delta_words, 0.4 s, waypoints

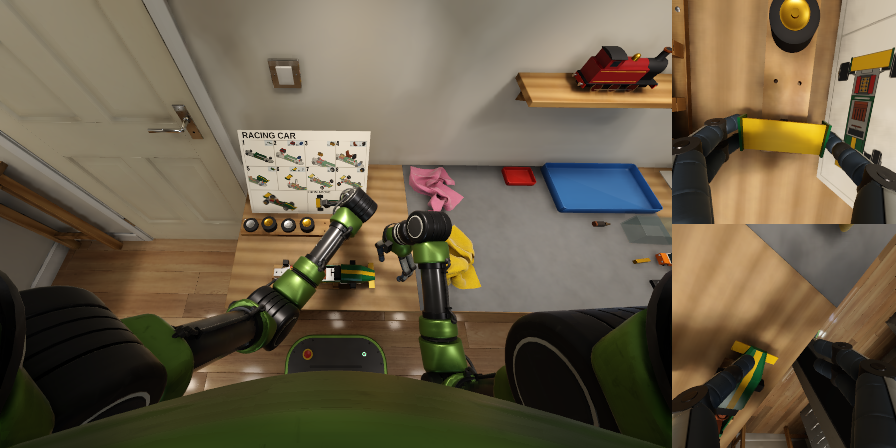R 165 770 264, 2 96 -29, 62 -24 -74, 64, tips 0 -41 145, 12 40 146, -12 40 146. L 21 823 443, -17 98 0, 2 0 100, 84, tips 0 50 145, 12 -51 146, -12 -51 147. Base. Head 0 62. Camera 1684, 0 88 47, 100 0 0

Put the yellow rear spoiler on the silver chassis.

R left 9 near 1 ccw 2 open 1t500499500m500500500 L left 32 up 69 near 29 tipaway 0 close 15t500483499i500515500m500514500 B500500500
